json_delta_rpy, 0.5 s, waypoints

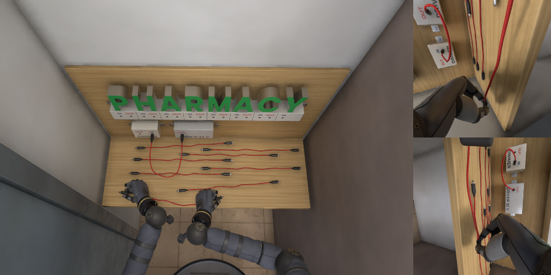R 457 -11 39, 30 -61 -73, 89 45 0, 2, tips 13 34 124, 16 56 126, 7 45 63, -10 43 56, -22 42 51. L 474 331 43, 5 82 -56, -99 12 8, 1, tips 14 -35 125, 16 -56 126, 7 -45 63, -10 -43 56, -22 -42 51. Base. Camera 190 21 1287, 39 1 -92, 2 -100 0

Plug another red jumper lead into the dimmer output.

{"right": {"position": {"x": 21.1, "y": 22.8, "z": 11.9}, "rotation": {"roll": -1.0, "pitch": -1.9, "yaw": 3.6}, "grip": 0.00, "thumb": {"thumb_x": 1.0, "thumb_y": 9.1, "thumb_z": -2.7}, "index": {"index_x": 1.5, "index_y": -10.4, "index_z": -3.7}, "middle": {"middle_x": 0.0, "middle_y": -0.1, "middle_z": 0.2}, "ring": {"ring_x": -0.1, "ring_y": 0.3, "ring_z": -0.3}, "little": {"little_x": 0.4, "little_y": 0.0, "little_z": 0.0}}, "left": {"position": {"x": 60.5, "y": -27.0, "z": 76.1}, "rotation": {"roll": 4.0, "pitch": 12.0, "yaw": -14.0}, "grip": 0.00, "thumb": {"thumb_x": 2.3, "thumb_y": -15.2, "thumb_z": -5.6}, "index": {"index_x": 2.6, "index_y": 15.5, "index_z": -5.9}, "middle": {"middle_x": 0.0, "middle_y": -0.3, "middle_z": -0.3}, "ring": {"ring_x": -0.1, "ring_y": 0.5, "ring_z": 0.0}, "little": {"little_x": 0.7, "little_y": 0.8, "little_z": 0.6}}}
